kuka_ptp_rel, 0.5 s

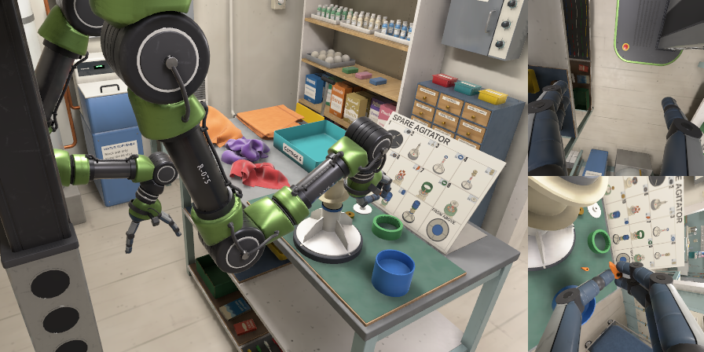R joints 0 12 109 13 -111 0, 629 -170 1087, 75 21 -63, 65 -7 75, 0, tips 0 -10 145, 12 9 147, -12 5 146. L joints 0 -39 116 0 -111 0, 152 221 844, 10 0 -99, -99 0 -10, 126, tips 0 75 145, 12 -74 147, -12 -74 147. Torso joints 760. Base. Camera -85 -790 1645, 45 74 -50, 86 -50 3

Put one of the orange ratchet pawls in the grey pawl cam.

R: PTP_REL {A1 0.14, A2 -0.56, A3 2.31, A4 -5.29, A5 1.20, A6 -22.01}
R: GRIP(0.0)
